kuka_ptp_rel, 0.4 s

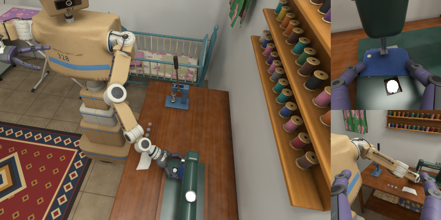R joints 109 44 -89 114 -7 38 -169, 287 15 1251, -29 94 -18, 95 30 5, 126, tips 0 -74 146, 0 74 147. L joints 75 -3 121 53 -7 22 6, 502 660 829, 18 85 -49, 98 -21 0, 76, tips 0 46 146, 0 -47 147. Torso joints 475. Camera 832 594 1737, -60 -6 -80, -15 99 4

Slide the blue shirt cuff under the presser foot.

R: PTP_REL {A1 0.00, A2 0.12, A3 0.01, A4 0.11, A5 0.01, A6 0.00, A7 0.00}
L: PTP_REL {A1 2.08, A2 -2.28, A3 -0.08, A4 4.51, A5 0.43, A6 -1.52, A7 -0.20}
L: GRIP(116.1)
L: SET_thumb({thumb_x 0.0, thumb_y 25.2, thumb_z -1.8})
L: SET_index({index_x 0.0, index_y -29.4, index_z -0.8})
